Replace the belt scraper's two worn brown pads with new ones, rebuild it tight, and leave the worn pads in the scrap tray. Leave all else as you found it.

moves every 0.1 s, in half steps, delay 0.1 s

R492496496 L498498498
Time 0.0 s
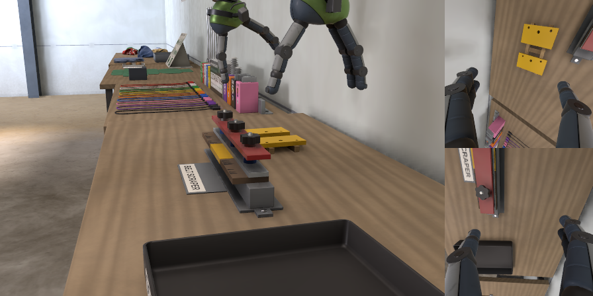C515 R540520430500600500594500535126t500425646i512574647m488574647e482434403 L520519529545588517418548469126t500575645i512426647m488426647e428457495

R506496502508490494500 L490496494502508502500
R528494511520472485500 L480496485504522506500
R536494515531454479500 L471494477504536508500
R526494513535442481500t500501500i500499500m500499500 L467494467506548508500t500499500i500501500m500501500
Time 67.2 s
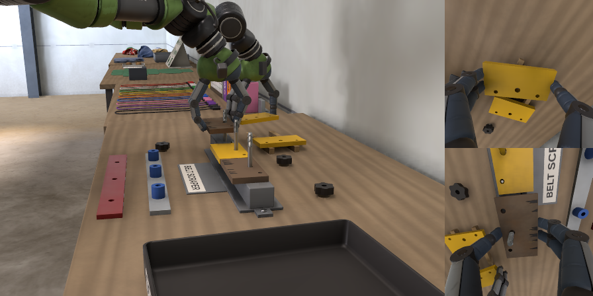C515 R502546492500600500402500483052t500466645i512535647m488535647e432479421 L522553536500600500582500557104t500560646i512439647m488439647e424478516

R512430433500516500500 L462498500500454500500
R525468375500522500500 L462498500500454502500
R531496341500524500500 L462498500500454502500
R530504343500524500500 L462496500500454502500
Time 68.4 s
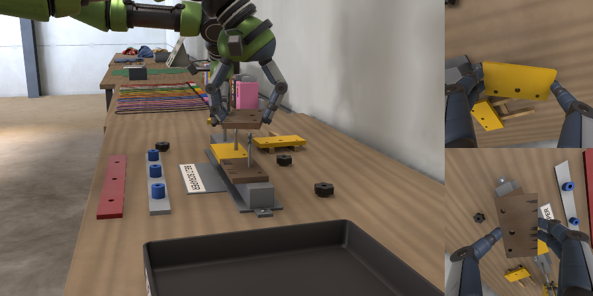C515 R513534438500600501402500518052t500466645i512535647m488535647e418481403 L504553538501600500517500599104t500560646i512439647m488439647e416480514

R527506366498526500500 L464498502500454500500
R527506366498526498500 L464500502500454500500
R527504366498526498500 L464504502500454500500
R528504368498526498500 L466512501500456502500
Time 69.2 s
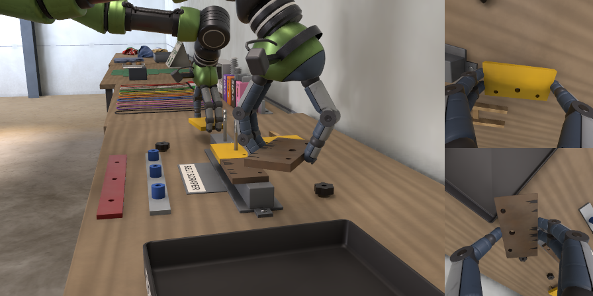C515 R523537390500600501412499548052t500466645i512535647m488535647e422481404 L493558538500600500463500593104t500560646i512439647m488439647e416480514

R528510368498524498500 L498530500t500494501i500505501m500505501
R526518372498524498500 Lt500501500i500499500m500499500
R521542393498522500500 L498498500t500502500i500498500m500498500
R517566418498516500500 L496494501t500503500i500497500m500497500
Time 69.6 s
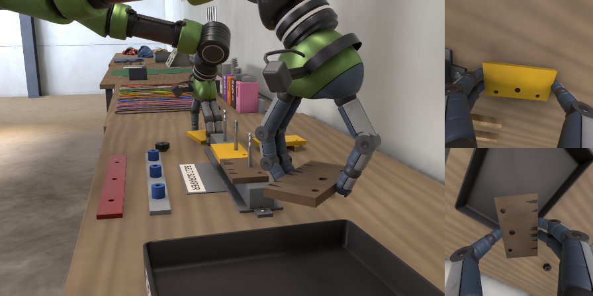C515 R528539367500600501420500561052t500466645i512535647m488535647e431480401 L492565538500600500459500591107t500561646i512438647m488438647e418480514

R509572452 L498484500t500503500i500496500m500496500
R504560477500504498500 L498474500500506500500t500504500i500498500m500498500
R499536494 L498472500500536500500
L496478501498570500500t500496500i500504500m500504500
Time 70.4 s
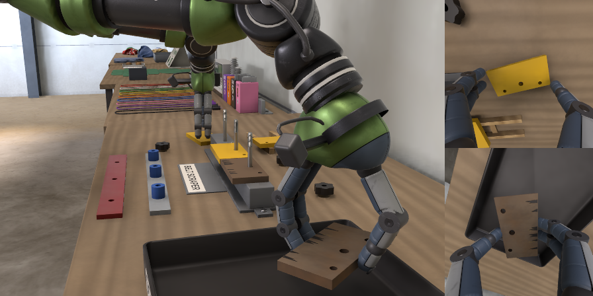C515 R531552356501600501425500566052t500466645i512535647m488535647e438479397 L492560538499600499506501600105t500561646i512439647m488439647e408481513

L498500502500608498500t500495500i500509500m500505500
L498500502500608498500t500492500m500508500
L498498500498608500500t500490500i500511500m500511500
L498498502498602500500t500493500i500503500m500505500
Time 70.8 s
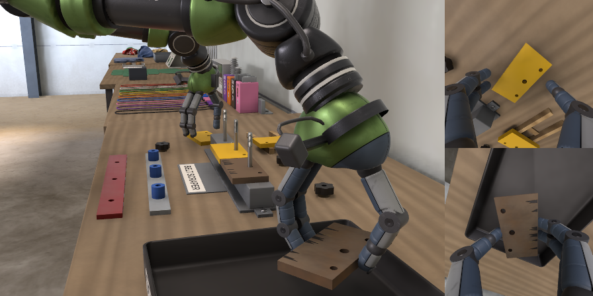C515 R531552356501600500425500566052t500466645i512535647m488535647e438479397 L492560538498600499564502576090t500554646i512448647m488446647e399481512

L499498504500572498500t500496500i500505500m500504500
L499498504501540496500t500495500i500504500m500504500
Lt500486499i500511500m500511500
Lt500498500i500501500m500501500
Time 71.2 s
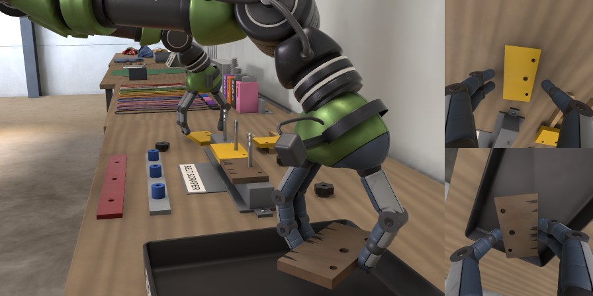C515 R531552356501600500425500566052t500466645i512535647m488535647e438479397 L492560538498600500592502539075t500546646i512454647m488453647e396481512

Lt500503500i500499500m500499500
Lm500497500
hold
hold
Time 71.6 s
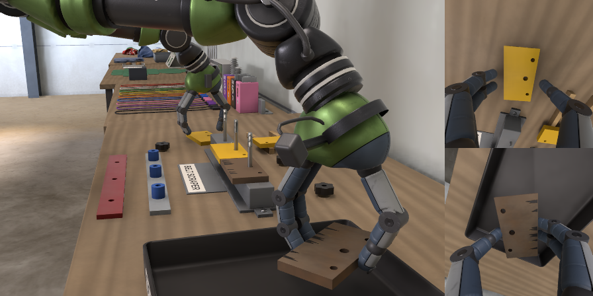C515 R531552356501600500425500566052t500466645i512535647m488535647e438479397 L492560538499600500593501537071t500544646i512457647m488456647e395481511

R496498503 L498500502
hold
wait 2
R498512500498500502500 L498510500
R500526500 L498520500498498502500
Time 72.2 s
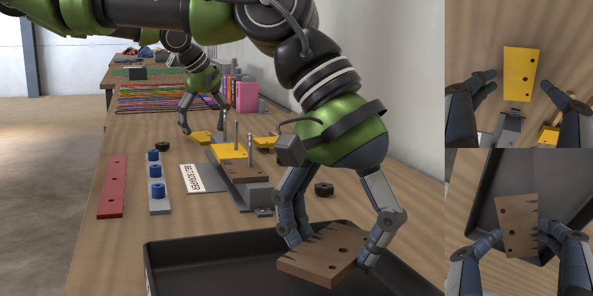C515 R531552356501600500425500566052t500466645i512535647m488535647e438479397 L492560538499600500593501537072t500545645i512456647m488456647e395481511

R500546502499502504500 L500526500
R500556502 L502524500t500496500i500504500m500504500
R498552502 L500518500t500488500i500512500m500512500
R498536500t500518496i500484497m500485497 L498510500t500488500m500512500
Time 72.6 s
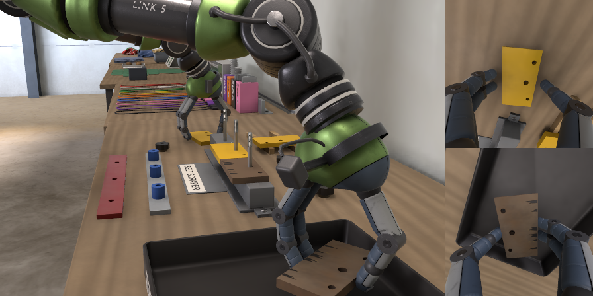C515 R531559356498600500426499567052t500466645i512535647m488535647e441478396 L492564538498600499592503538071t500544645i512457647m488457647e397481512

R498518500500500500500t500506499i500494499m500495499 Lt500488500i500512500m500512500
Rt500499500i500501500m500501500 Lt500495500i500501500m500502500
R498500500t500498500i500502500m500502500 Lt500491499i500505499m500505499
Rt500497500i500503500m500503500 L494504499t500481495i500512497m500512497
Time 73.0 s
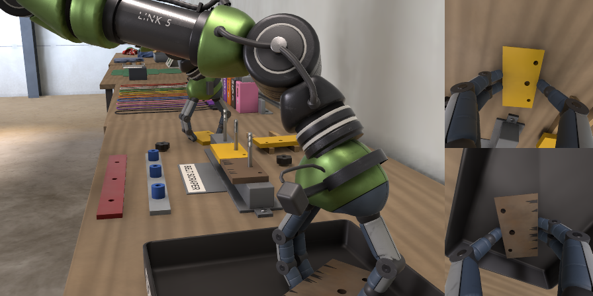C515 R531564356498600500426499567053t500466645i512536647m488536646e443478395 L493564538499600499592501538055t500538646i512466647m488466647e397481512

R498498500t500496500i500504500m500504500 L494490499t500474493i500518496m500518496
R498494500t500491500i500507500m500507500 L494470499m500517496
R498478500t500490501m500508500 L498438500t500475493i500520495m500520495
R498458500i500503500m500504500 L498410500500496500500
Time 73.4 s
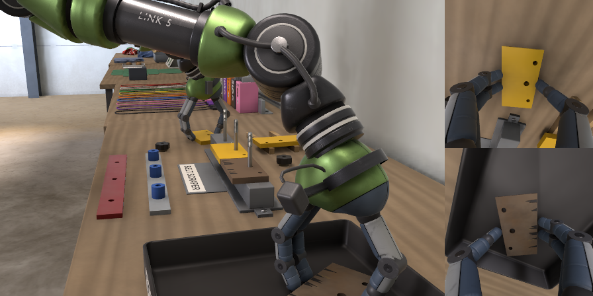C515 R531564356498600500426499567063t500461645i512541647m488540646e442478395 L492563538498600499592502538052t500536645i512466647m488466647e397481512

R498426500t500498500m500501500 L498388498500494500500t500476494
R496400503 L497378494
R494382515500494500500t500501500 L504382475500502500500
R490380536500488500500 L510396450500512500500
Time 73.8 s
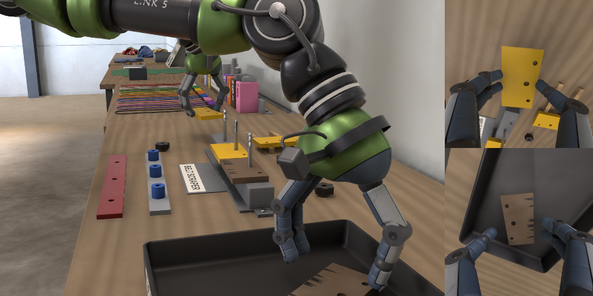C515 R531553356498600500426499567072t500455645i512544647m488544646e439479397 L492546538498600499591502541052t500535645i512466647m488466647e393481511

R480404568500478502500 L517426418500524502500
R475432597500470500500 L522454397498530502500
R468464618500462500500 L524478385498526500500
R466484629500458500500 L525492379498518500500
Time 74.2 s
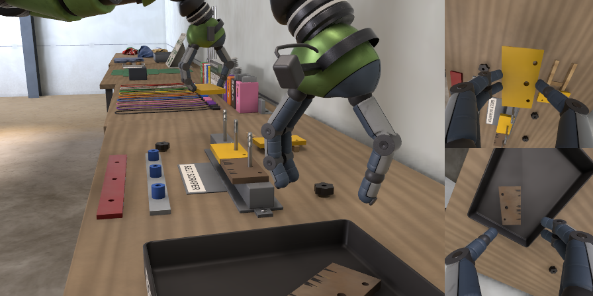C515 R529536366498600499419499559072t500455645i512544647m488544646e432480400 L495532526497600500595502530052t500535645i512466647m488466647e393481512

R465494633502456500500 L525498377498512498500
R466500633502458500500 L525500379498510500500
R466500633502458500500 L523506389498510500500
R466500633502458500500 L521514403500508500500
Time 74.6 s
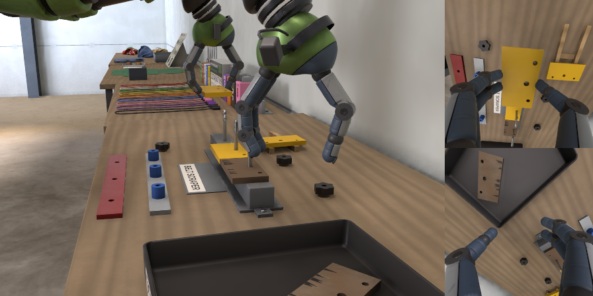C515 R524534388499600498407500537072t500455645i512544647m488544646e422481404 L499531505497600500598502521052t500535645i512466647m488466647e398481513

R466500633502456500500 L512526435
R466500633504456499500 L505530467
R464502631502456500500 L501524492
R466506631504458499500
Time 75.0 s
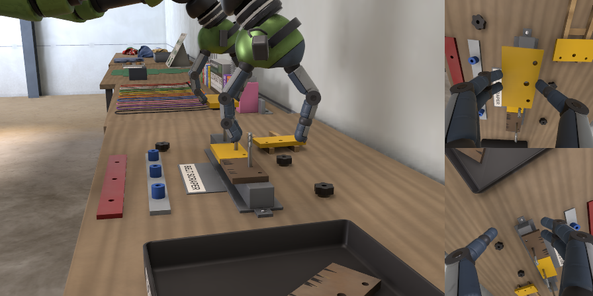C515 R518534410499600498401499512072t500455645i512544647m488544646e415481403 L502535492497600500598503518052t500535645i512466647m488466647e403481512

R469530622502462500500
R473556608502466500500 L498498500
R479586574502476500500
R489600544502486500500
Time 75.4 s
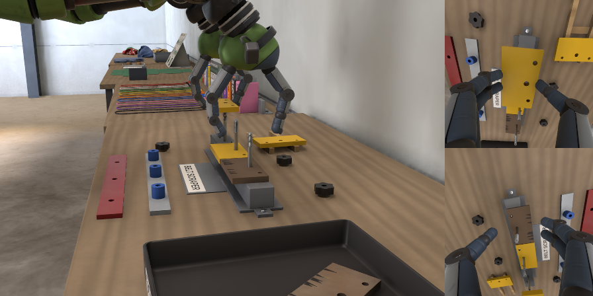C515 R513538432500600499401500489072t500455645i512544647m488544646e414481402 L502537492497600500598503518052t500535645i512466647m488466647e403481512

R495590517
R497566507502498500500t500504500i500496500m500496500
R498536500t500512500i500488500m500488500
R498516500t500512500i500488500m500488500
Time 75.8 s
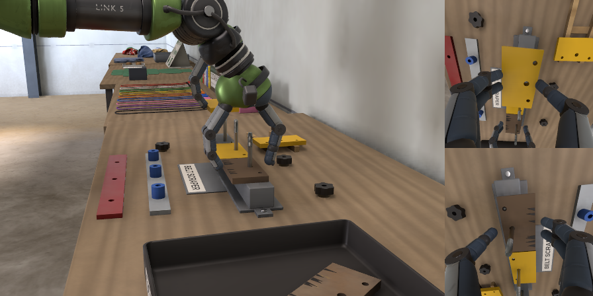C515 R512553437500600499402499483071t500456645i512543647m488544646e416481403 L502537492497600500598503518052t500535645i512466647m488466647e403481512

Rt500512500i500488500m500488500
R498500500t500503500i500498500m500498500
Rt500512497i500491498m500492498
Rt500522494i500484496m500485497
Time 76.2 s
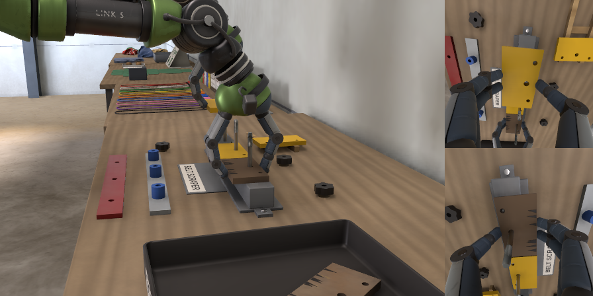C515 R512555437500600499402500482055t500464646i512535647m488535647e416481403 L502537492497600500598503518052t500535645i512466647m488466647e403481512

Rt500525493i500481496m500482496
Rt500525493i500479495m500480496
hold
L496500501
L496504499498500500500
L496508499
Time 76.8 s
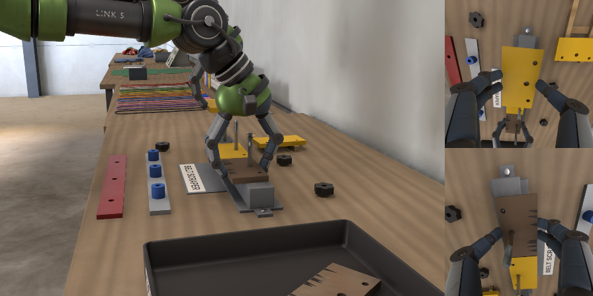C515 R512556437500600500402500483052t500466645i512535647m488535646e416481403 L502537492497600500598503518052t500535645i512466647m488466647e403481512

L496510499
L496510501
L498510500
L498508500
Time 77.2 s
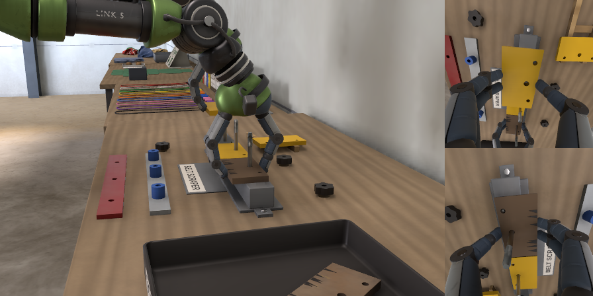C515 R512556437500600500402500483052t500466645i512535647m488535646e416481403 L502538492497600499598503518052t500535645i512466647m488466647e403481512

hold
hold
hold
R498482500 L498514500
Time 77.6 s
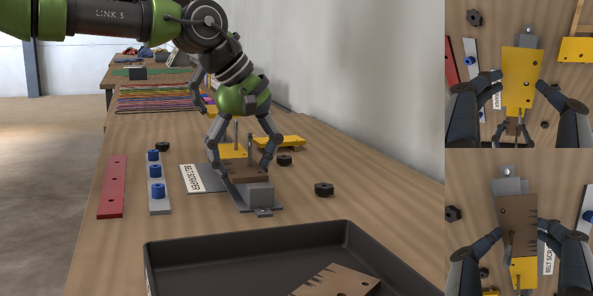C515 R512556437500600500402500483052t500466645i512535647m488535646e416481403 L502540492497600499598503518052t500535645i512466647m488466647e403481512

R498462500 L498534500
R498428500 L498556500
R498404500 L498564500
R498390500500504500500 L498558498
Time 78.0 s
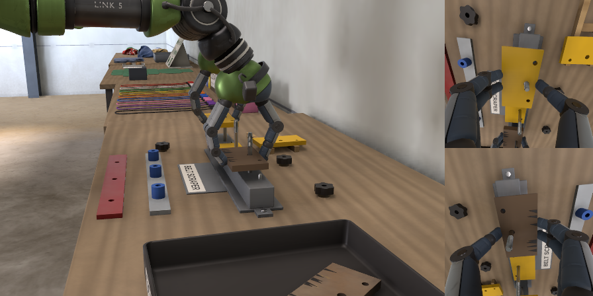C515 R512548437500600500402500483052t500466645i512535647m488535646e415481402 L502546492497600499598503518052t500535645i512466647m488466647e403481512

R496394490500512500500 L498544500
R493428440500522500500 L498530500
R488466386500532500500 L496522501t500482497i500516497m500515497
R485496357500536500500 Lt500494499i500505499m500505499
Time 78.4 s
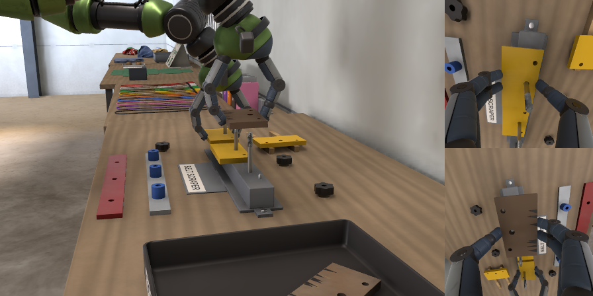C515 R512533432500600500400500490052t500466645i512535647m488535646e413481402 L502554492497600499598503518052t500535645i512466647m488466647e404481512

R485506357500538500500 L498502498t500501500i500499500m500499500
R487510364498540500500 Lt500502500i500498500m500498500
R489512370498540500500 Lt500503500i500497500m500497500
R490510372498540500500 L498498500t500503500i500496500m500496500
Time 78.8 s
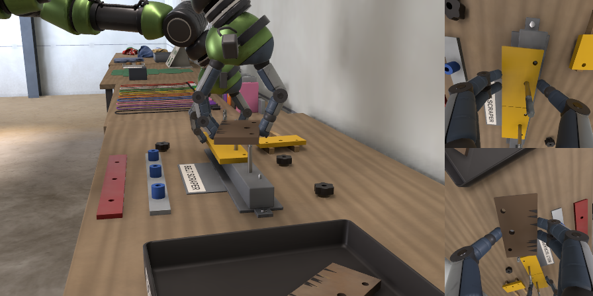C515 R509534408500600500401500513052t500466645i512535647m488535646e406480402 L502555492497600499598503518057t500538645i512464647m488464647e404481512

R490510372498540500500 L498492500t500507500i500492500m500493500
R487510370498540500500 L498478500t500505500i500494500
R489512370498540498500 L498458500
R489512370498540498500 L505428505
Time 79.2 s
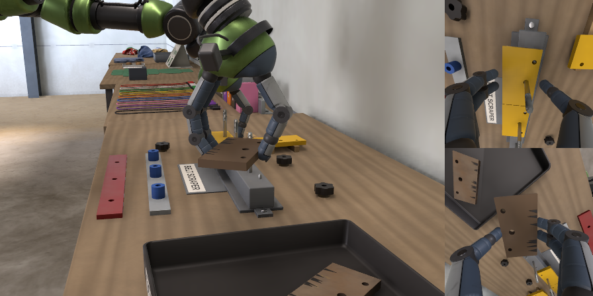C515 R508535387500600501407499536052t500466645i512535647m488535646e406480405 L502553492497600499598503518069t500544645i512458647m488458647e404481512

R489512370498540498500 L516406512t500503501i500496500m500496500
R490516372498538500500 L543406528500498498500t500508501i500491500m500491500
R491528378498538500500 L570424546500496498500t500503500i500496500m500496500
R494550398498530500500 L595454562502494498500t500509500i500491500m500491500
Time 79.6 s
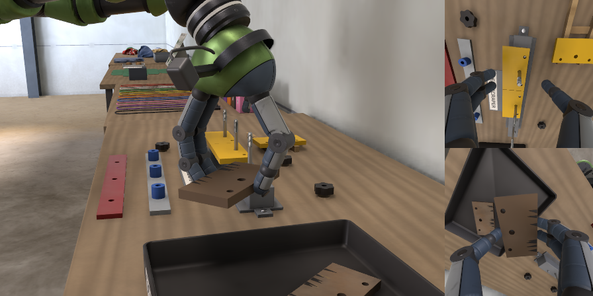C515 R506538365500600501417500556052t500466645i512535647m488535646e410481407 L506538495498600499598502518079t500549646i512452647m488453647e405481512

R496570424498524500500 L608478568502494498500t500505500i500496500m500496500
R497574456 L613498571502492498500t500512500i500488500m500488500
R497560480 L608514570502492498500t500504500i500496500m500496500
R495534495 L590542559502494498500t500510500i500489500m500489500
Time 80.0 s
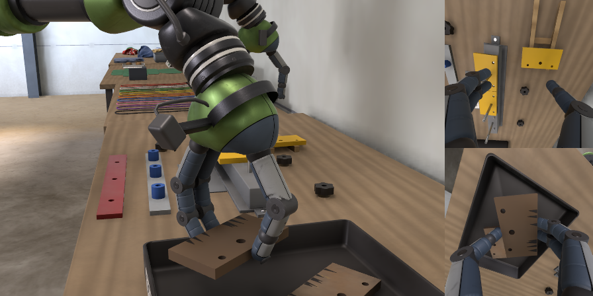C515 R505549352500600500425499566052t500466645i512535647m488535646e417481405 L525535506499600499597502522096t500557646i512444647m488444647e420479511

R496514501 L566566544501496496500t500513500i500486500m500486500
L537572527t500513500
L514560512m500492499
L501536504
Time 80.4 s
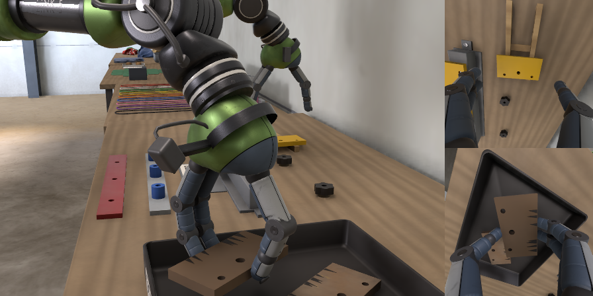C515 R505552352500600500425500567052t500466645i512535647m488535646e417481405 L536545513500600500597500524124t500571646i512430647m488430647e433475512

hold
hold
L498500500
hold
R498500500 L498502500
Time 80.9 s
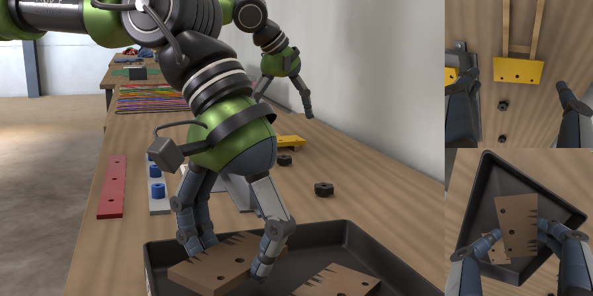C515 R505552352500600500425500567052t500466645i512535647m488535646e417481405 L536548513500600500597500525126t500572646i512429647m488428646e434475512

R498512500 L498514500
R498526500 L496528499
R498544500500502502500 L496548499
R498554500 L496560499500498500500
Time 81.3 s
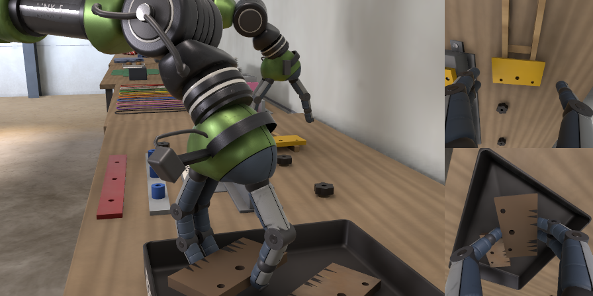C515 R505555352500600500425500567052t500466645i512535647m488535646e418481405 L536552513500600500597500524126t500572646i512429647m488428646e435475512

R498550500 L496558499
R498538502502500500500t500518496i500484497m500485497 L496546499t500496499i500503499m500505500
Rt500506499i500494499m500495499 L498526500500500500500t500489499i500511499m500513500
R498504500t500499500i500501500m500501500 L498514500t500489500i500511500m500512500
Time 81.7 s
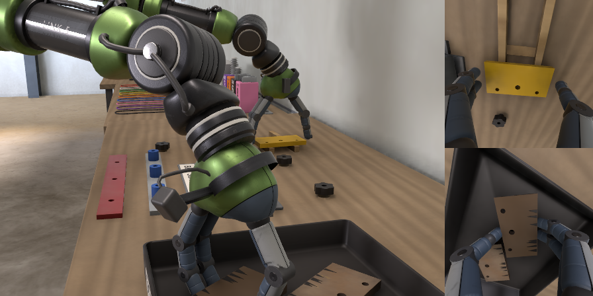C515 R505563352499600501426499567052t500466645i512535647m488535646e420481403 L536561513500600500597500525122t500570646i512431647m488431647e438473511

Rt500498500i500502500m500502500 Lt500488500i500511500m500512500
Rt500497500i500503500m500503500 Lt500496501i500502501m500502501
R498496500t500496500i500504500m500504500 Lt500486502i500509502m500509502
R498492500t500492500i500506500m500506500 L498496500t500476502i500516502m500517502
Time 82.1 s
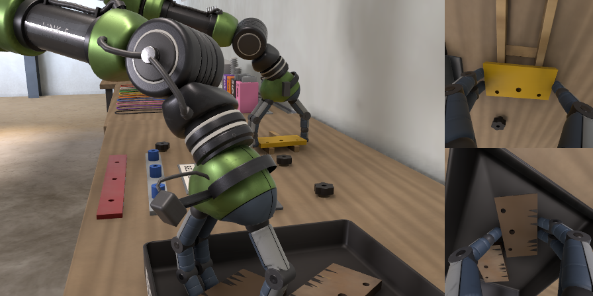C515 R505564352499600501426499567058t500463645i512538647m488538646e420481403 L536562513500600500597500525107t500563645i512439647m488439646e439473511

R498480500 L496480501t500473502i500521502m500522502
R498464500i500503500m500503500 L494464503500498500500t500473500i500523501m500524501
R498436500t500499500 L485450508500488500500
R496412503 L474448514500476500500
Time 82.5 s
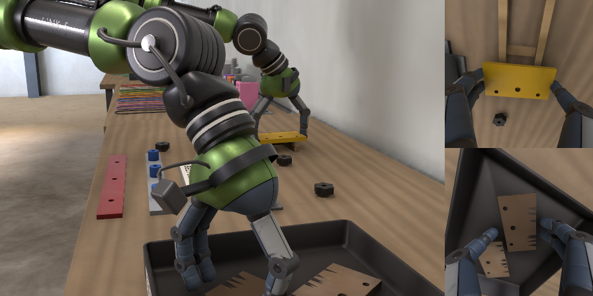C515 R505561352499600501426499567070t500456645i512543647m488543647e420481403 L536560513500600500597500525104t500560646i512439647m488439647e438474511

R497394509500498500500 L463462522500464500500t500473501
R497384517500494500500t500505500i500496500m500496500 L457480525500458500500
R498386537500490500500t500504500i500497500m500497500 L456494527500454500500
R497396557500484500500t500512499i500491499m500491499 L456498527500454500500
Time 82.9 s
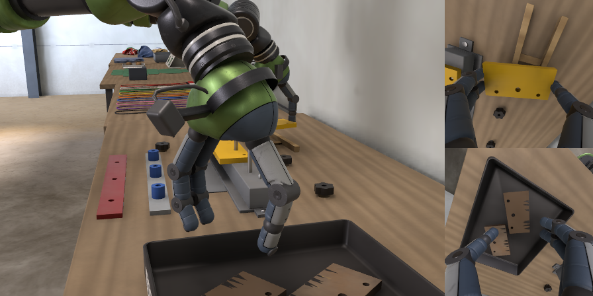C515 R505542354499600501425499566066t500458645i512541647m488541647e416481405 L530553516500600500589500545104t500560645i512439647m488439647e431476512

R499412581500478500500t500503500i500498500m500498500 L453500526500452500500
R497426596500472500500t500511499i500491499m500491499 L453498526500454500500
R496440600500472500500t500496501i500501501m500501501 L453498526500454500500
R495450594500474498500i500502500 L455498525500454500500
